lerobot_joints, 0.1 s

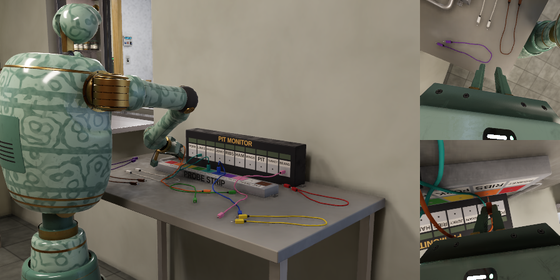R joints 92 0 -125 83 34 -69 -46, 599 62 894, 84 22 -50, -26 97 0, 11. L joints 120 89 -98 120 145 -110 -8, 367 367 1083, 6 -29 -96, -98 -22 0, 23. Torso joints 327. Base. Camera -720 -1398 1311, 71 68 -18, 70 -72 0
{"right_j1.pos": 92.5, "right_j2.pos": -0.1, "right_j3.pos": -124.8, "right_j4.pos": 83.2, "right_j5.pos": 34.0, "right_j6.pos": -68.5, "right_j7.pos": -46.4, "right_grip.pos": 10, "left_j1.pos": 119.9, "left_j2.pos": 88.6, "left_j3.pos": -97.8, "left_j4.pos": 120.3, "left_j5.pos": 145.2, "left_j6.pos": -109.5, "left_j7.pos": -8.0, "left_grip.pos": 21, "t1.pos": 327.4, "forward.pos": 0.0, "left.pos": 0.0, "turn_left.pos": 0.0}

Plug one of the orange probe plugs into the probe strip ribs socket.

{"right_j1.pos": 91.8, "right_j2.pos": -0.4, "right_j3.pos": -124.9, "right_j4.pos": 82.5, "right_j5.pos": 33.4, "right_j6.pos": -68.3, "right_j7.pos": -46.2, "right_grip.pos": 0, "left_j1.pos": 119.9, "left_j2.pos": 88.6, "left_j3.pos": -97.8, "left_j4.pos": 120.4, "left_j5.pos": 145.2, "left_j6.pos": -109.5, "left_j7.pos": -7.9, "left_grip.pos": 21, "t1.pos": 327.3, "forward.pos": 0.0, "left.pos": 0.0, "turn_left.pos": 0.0}
